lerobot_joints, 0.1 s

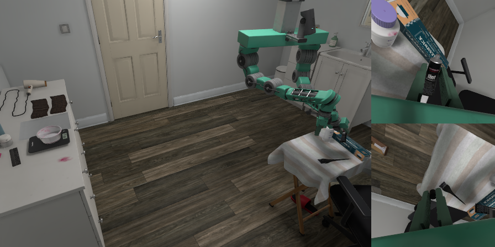R joints -20 38 44 24 129 136 -83, 597 -16 871, 0 -1 -100, -79 61 0, 13. L joints -16 2 56 44 86 131 86, 542 256 806, 10 70 -70, 74 42 52, 27. Torso joints 249. Base. Camera 1577 -1003 1704, -82 16 -55, 19 98 0
{"right_j1.pos": -20.3, "right_j2.pos": 38.5, "right_j3.pos": 44.3, "right_j4.pos": 23.8, "right_j5.pos": 128.7, "right_j6.pos": 136.0, "right_j7.pos": -83.0, "right_grip.pos": 13, "left_j1.pos": -16.0, "left_j2.pos": 2.0, "left_j3.pos": 56.2, "left_j4.pos": 43.8, "left_j5.pos": 85.7, "left_j6.pos": 131.2, "left_j7.pos": 86.4, "left_grip.pos": 26, "t1.pos": 248.5, "forward.pos": 0.0, "left.pos": 0.0, "turn_left.pos": 0.0}

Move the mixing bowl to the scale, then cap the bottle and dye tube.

{"right_j1.pos": -23.4, "right_j2.pos": 49.9, "right_j3.pos": 34.4, "right_j4.pos": 23.5, "right_j5.pos": 127.1, "right_j6.pos": 138.2, "right_j7.pos": -88.2, "right_grip.pos": 8, "left_j1.pos": -21.9, "left_j2.pos": -3.1, "left_j3.pos": 60.1, "left_j4.pos": 41.2, "left_j5.pos": 77.1, "left_j6.pos": 124.6, "left_j7.pos": 77.4, "left_grip.pos": 23, "t1.pos": 248.4, "forward.pos": 0.0, "left.pos": 0.0, "turn_left.pos": 0.0}
